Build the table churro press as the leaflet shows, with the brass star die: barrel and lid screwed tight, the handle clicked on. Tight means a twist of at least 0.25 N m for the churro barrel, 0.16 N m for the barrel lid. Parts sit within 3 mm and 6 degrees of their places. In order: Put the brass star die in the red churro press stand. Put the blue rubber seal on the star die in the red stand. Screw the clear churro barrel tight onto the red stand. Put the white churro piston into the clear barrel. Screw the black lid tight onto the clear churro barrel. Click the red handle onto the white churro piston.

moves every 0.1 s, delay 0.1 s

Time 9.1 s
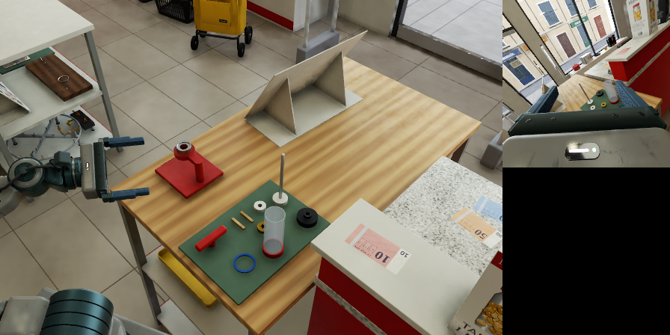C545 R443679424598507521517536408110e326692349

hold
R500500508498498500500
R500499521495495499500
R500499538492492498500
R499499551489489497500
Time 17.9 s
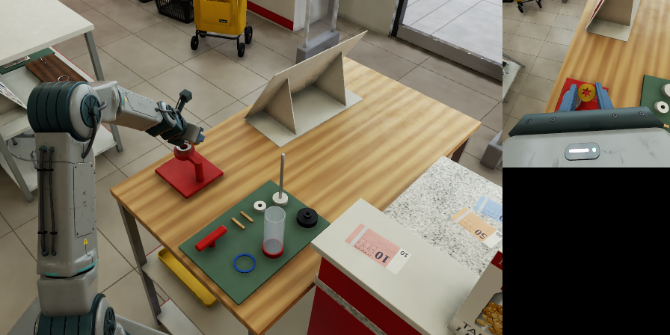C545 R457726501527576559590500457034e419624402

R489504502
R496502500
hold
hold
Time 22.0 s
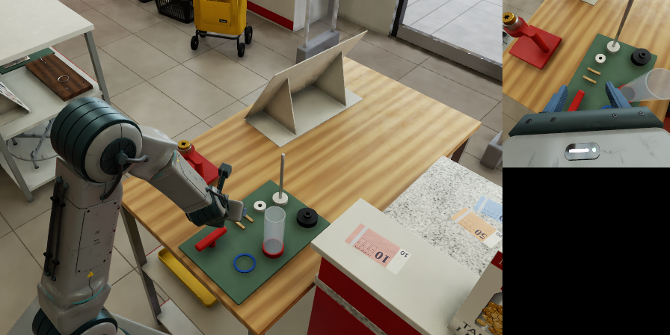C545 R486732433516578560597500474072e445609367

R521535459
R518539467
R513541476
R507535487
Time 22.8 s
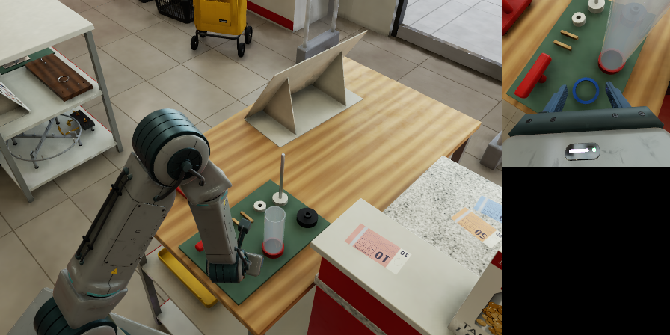C545 R495755416516578560597500474072e468623378

hold
R500506504e498506514
R500512506e498512524
R499514507e499514524
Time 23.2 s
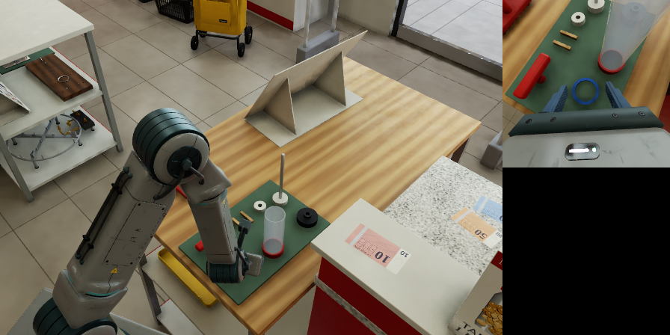C545 R495757416516578560597500474072e467624380

R500510505e500510517
R500505503
R500502501
hold
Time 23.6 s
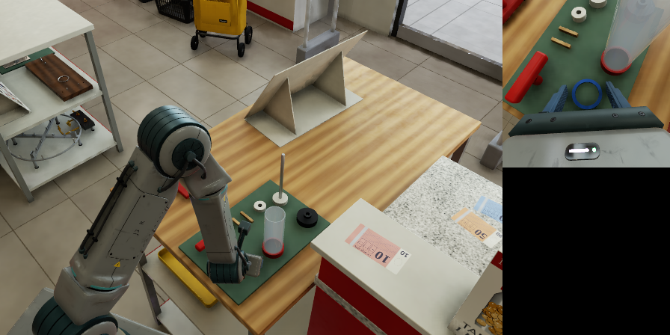C545 R495760418516578560597500474072e467628387

R500500500500500499460
R500500500500500499460
R500500500500500500460
R500500500500500500490
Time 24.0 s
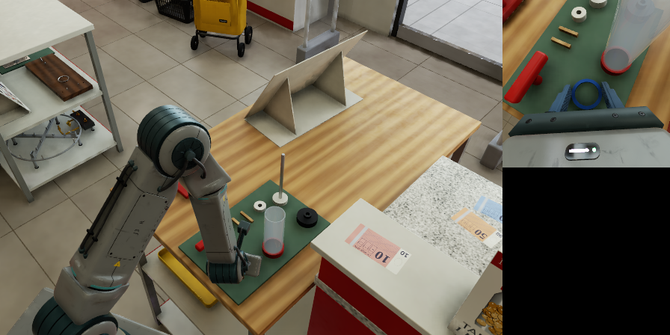C545 R495760418517578560597500474057e467628388

R500500500500500500490
R500500500500500500490
hold
hold
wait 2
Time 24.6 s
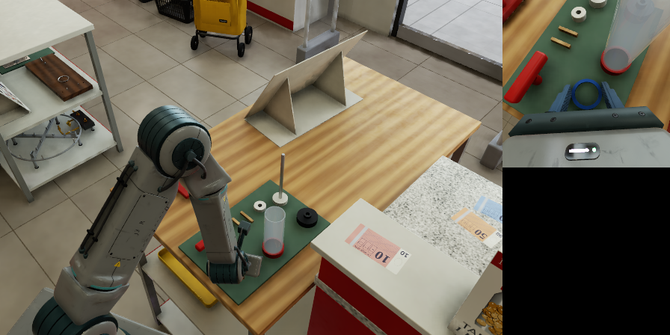C545 R495760418517578560597500474057e467628388

R499487501e486490498
R498472503e474478489
R494457510500499500500e464467476
R491452517
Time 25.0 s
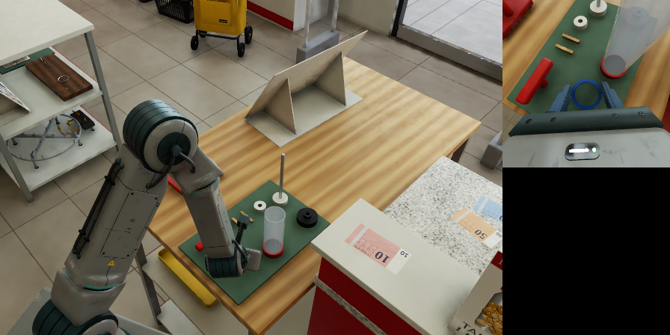C545 R494753419516578560597500474057e462624386

R486453527500499500500
R481458535500499500500
R477464542500498500500
R476470546
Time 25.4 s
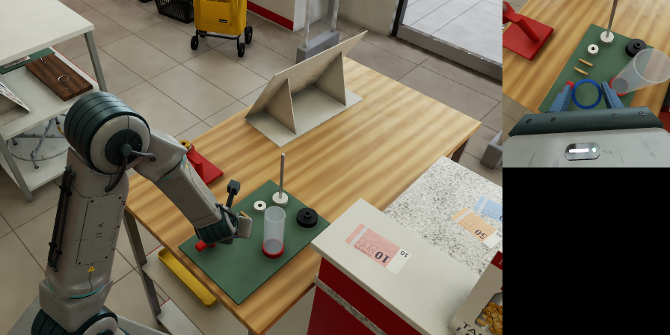C545 R488735431516578560597500475057e447612374

R475475548500498500500
R474480549
R473483550501499500500
R472487552501499500500
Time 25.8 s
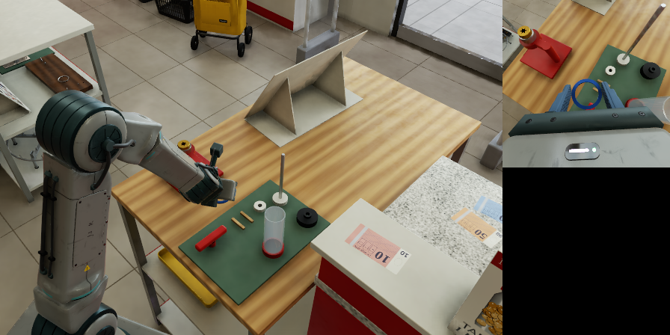C545 R478726450514578561597500478057e439609372

R472490552500498500500
R473492552
R474495552e519511517
R473497552501499500500
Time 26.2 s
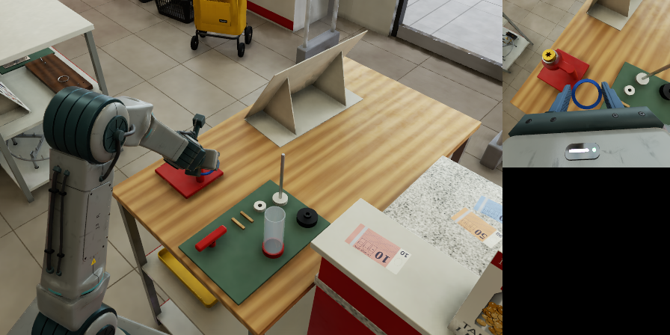C545 R467722471513578561598499479057e439611377

R473500552
R472503552501498501500
R474507548
R479511542500499500500
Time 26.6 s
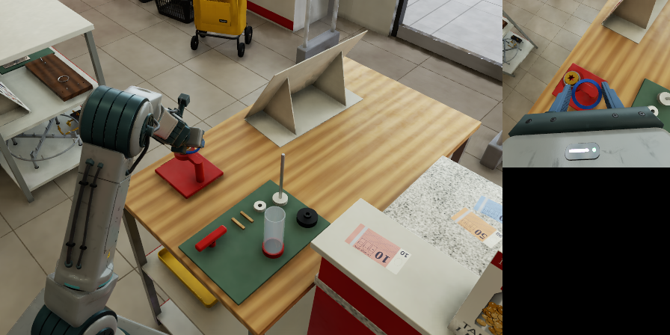C545 R456723492512578561598500481057e446618388

R484514530
R490514518
R497509507501499500500
hold
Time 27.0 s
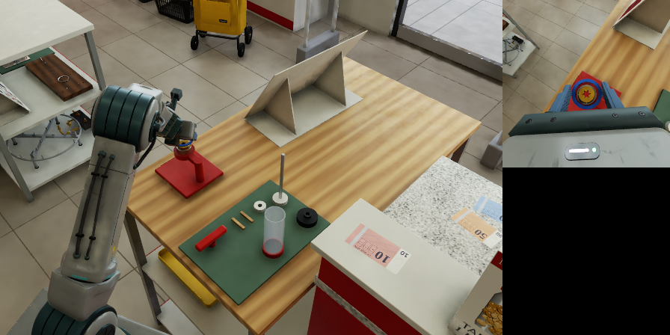C545 R450728503512578561598500482057e446626399

hold
hold
hold
R500506499
R500512499499500500500e497504506
